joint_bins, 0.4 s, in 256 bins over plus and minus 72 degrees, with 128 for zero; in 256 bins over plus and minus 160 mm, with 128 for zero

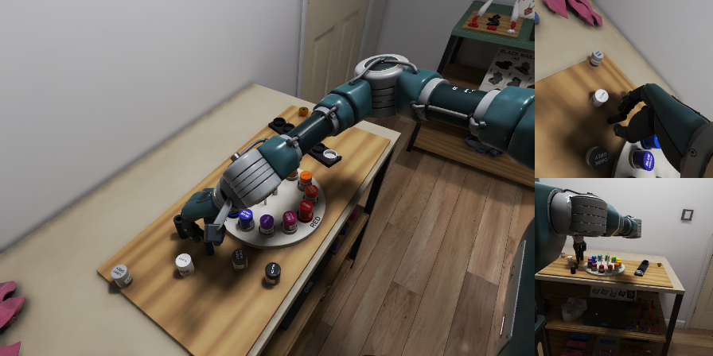R joints 79 24 -95 101 42 -69 74, 556 60 66, 0 1 -100, 97 23 0, 27, tips 15 25 124, 24 66 126, 6 67 125, -10 40 66, -21 39 59. Torso joints 691. Base. Camera 233 289 609, 42 -57 -71, -82 -58 -1

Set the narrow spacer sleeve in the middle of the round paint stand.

128 128 127 128 127 128 129 32 128 131 128 128 122 128 128 123 128 128 128 128 128 128 128 128 128 128 128
